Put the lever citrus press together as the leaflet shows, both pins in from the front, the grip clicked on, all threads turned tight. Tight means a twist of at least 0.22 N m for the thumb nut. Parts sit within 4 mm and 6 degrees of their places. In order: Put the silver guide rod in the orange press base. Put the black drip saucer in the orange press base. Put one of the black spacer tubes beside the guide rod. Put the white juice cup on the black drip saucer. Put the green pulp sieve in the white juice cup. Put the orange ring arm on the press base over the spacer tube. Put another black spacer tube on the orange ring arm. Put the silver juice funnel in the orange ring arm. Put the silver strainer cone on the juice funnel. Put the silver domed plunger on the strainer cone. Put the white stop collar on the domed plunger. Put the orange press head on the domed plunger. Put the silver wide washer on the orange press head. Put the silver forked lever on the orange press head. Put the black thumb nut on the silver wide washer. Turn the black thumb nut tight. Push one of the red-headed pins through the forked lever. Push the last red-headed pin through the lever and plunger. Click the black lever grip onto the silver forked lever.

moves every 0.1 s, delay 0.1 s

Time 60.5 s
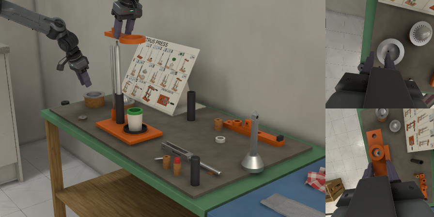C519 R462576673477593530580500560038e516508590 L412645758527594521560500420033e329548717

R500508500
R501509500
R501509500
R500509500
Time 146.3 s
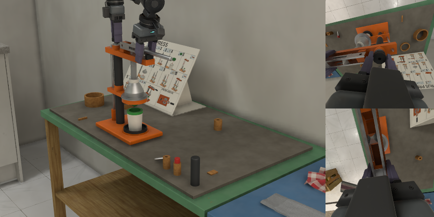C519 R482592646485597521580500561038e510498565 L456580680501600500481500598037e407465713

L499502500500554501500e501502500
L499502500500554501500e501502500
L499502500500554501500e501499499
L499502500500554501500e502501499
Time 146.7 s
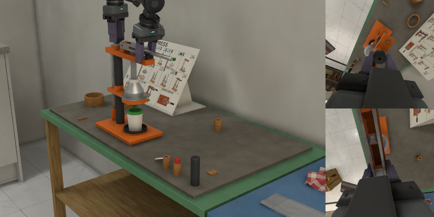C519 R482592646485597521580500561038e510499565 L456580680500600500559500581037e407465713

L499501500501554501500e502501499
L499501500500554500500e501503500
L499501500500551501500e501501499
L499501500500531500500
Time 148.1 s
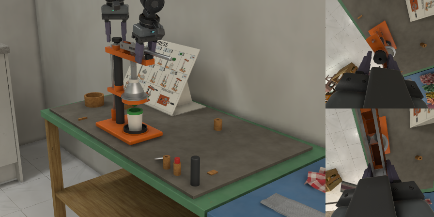C519 R482592646485597521580500561038e510499565 L456581680499600500600501502046e407465713

L501500501501445499500
L501500501501445500500
L501500500500444500500e497510506
L500500500500444500500
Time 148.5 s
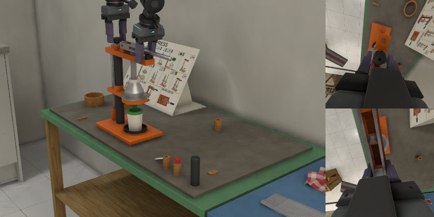C519 R482592646485597521580500560038e510499564 L456581680500600500568500574046e406472717

L500499500500445500500
L501500500500444500500
L501500501501444499500
L500500500501445500500e498511504
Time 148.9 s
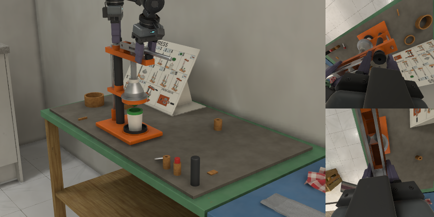C519 R482592646485597521580500560038e510499564 L456581680500600500488500599046e404478719

L500500500500445500500
L501500500500444499500
L500501500500444500500e501500499
L500500500500444500500
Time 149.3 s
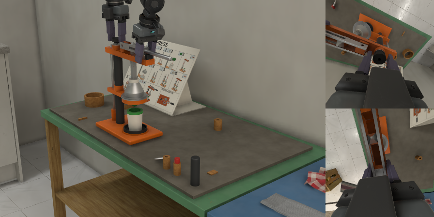C519 R482592646485597521580500561038e510499564 L456581680501600501417500556046e403483721

L501499501500445500500e500497500
L500500500500445500500e501496499
L501500500501444500500
L500500500500444500500e500499500
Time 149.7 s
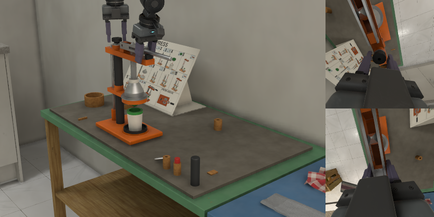C519 R482592646485597521580500561038e510498565 L456581680500600501403500475046e403482721

L499500500500445500500
L500500500500444500500e500497500
L500500500500444500500e500497500
L501499501500457500500
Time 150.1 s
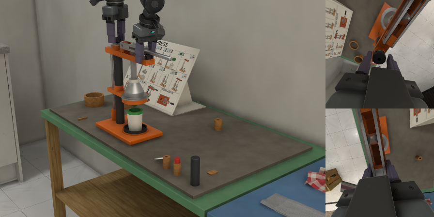C519 R482592646485597521580500561038e510498565 L456581680499600500456500410046e404482721

L501500500500480500500
hold
L500500500
hold
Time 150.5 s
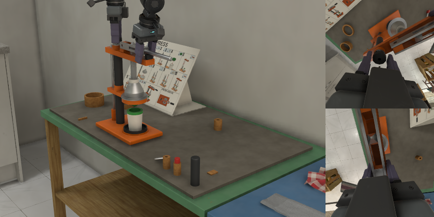C519 R482592646485597521580500561038e510498565 L456581680499600500494500400046e404483721

L500500500500500500460
L500500500500500500460
L501500500500500500460
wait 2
L500499500500500500462
hold
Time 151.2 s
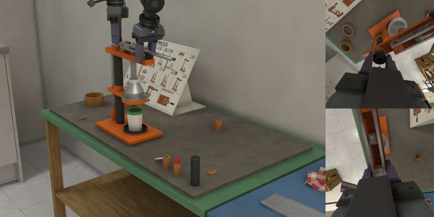C519 R482592646485597521580500561038e510498565 L456581680499600501494500400037e404483721

hold
L500499500500513500500
L500499500500535500500e501490498
L500500500500550500500
L500500500500554500500e503486495
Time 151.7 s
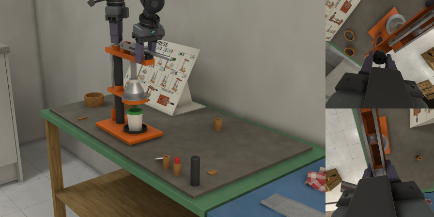C519 R482592646485597521580500561038e510498565 L456581680500600501469500405037e404481720

L500500500500555500500
L500499500500555500500
L500499500500555500500e503486494
L500499500500555501500
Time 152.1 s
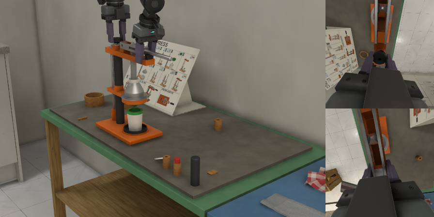C519 R482592646485597521580500561038e510498565 L456581680500600501409500459037e405476719

L500499500500555501500
L500499500500555501500e504487492
L500500499500555501500
L499500499500555501500e505486490
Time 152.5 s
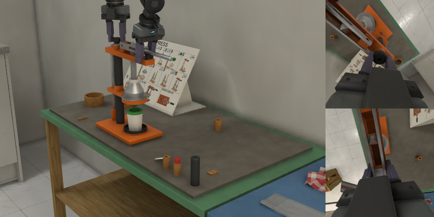C519 R482592646485597521580500561038e510498564 L456581680501600501414500551037e406469715

L499500499500555501500
L499500500500555501500e502495496
L499500500500555501500
L499500500500555501500e501499499
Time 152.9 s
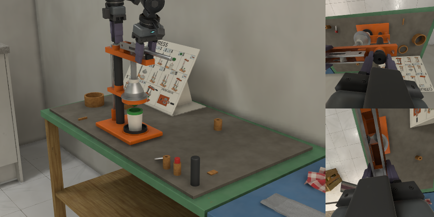C519 R482592646485597521579500561038e510498565 L456581680501600500470500595037e407466713

L499500500500555501500
L499500500501555501500e501500499
L499500500501555501500e501503500
L499499500500555500500e500501500
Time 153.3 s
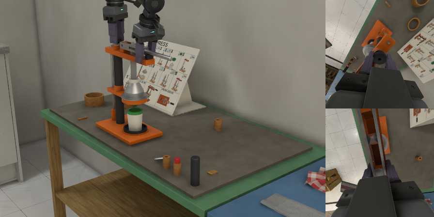C519 R482592646485597521580500561038e510498565 L456581680500600500552500585037e408465712

L499499500500555500500e501498498
L499499500501555501500e501502500
L499499500500542500500
L499499500500520500500
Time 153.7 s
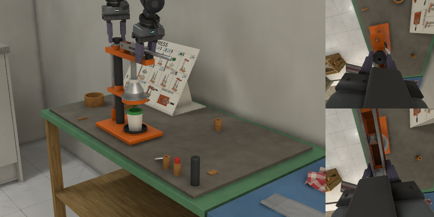C519 R482592646485597521580500561038e510498565 L456581680500600500598500518037e408465713

hold
hold
L499499500500499500510
L499499500500499500509
hold
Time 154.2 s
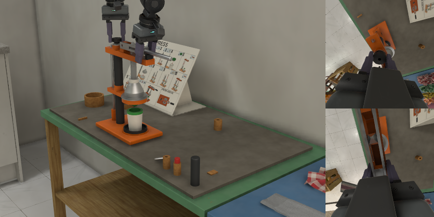C519 R482592646485597521580500561038e510498565 L456581680500600500600500500037e408465712

hold
hold
hold
L501500501500496500500
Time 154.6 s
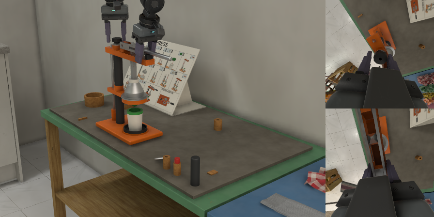C519 R482592646485597521580500561038e510498564 L456581679500600500600500501046e407465713

L501500501500476500500
L501500500500455500500
L501500500500446500500
L501500500500445500500e497512507
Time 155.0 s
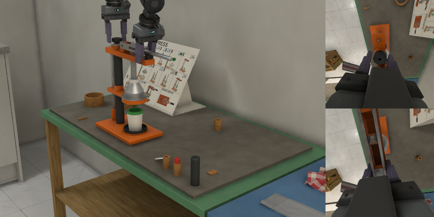C519 R482592646485597521580500561038e510498564 L456581680500600500589500545046e407468715

L500500500500444500500
L501500500501444500500
L500500500501444500500
L501500500500444500500
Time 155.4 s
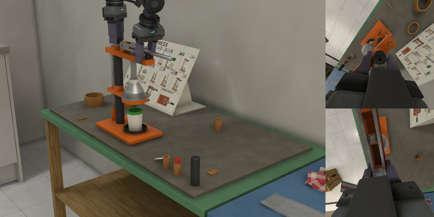C519 R482592646485597521580500561038e510498565 L456581679500600500513500599046e405476718

L501500501500445499500e497512505
L501500500500445499500
L500500500500444500500
L500500501500444500500e498510503
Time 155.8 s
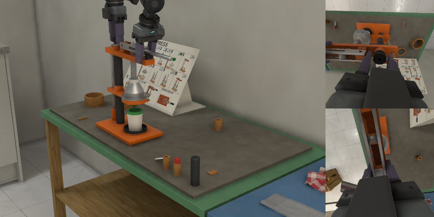C519 R482592646485597521580500561038e510498565 L456581680501600500443500582046e404480720

L500500500500444500500e500503500
L500500500500445500500e501499499
L500500500500445500500
L501500500500444500500e501498499
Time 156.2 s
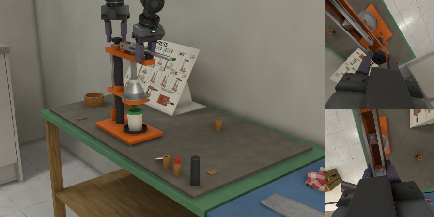C519 R482592646485597520580500560038e510498565 L456581680500600501401500510046e403482721

L500500500500444500500
L500499500500444500500e500497500
L500500500500444500500e501496499
L501500500500445500500
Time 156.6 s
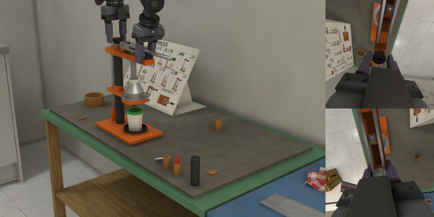C519 R482592646485597521580500561038e510498565 L456581680500600501427500431046e403482721

L500500500500444500500e500499500
L500500501500448500500
L501499501500468500500
L500500500500489500500e500500500
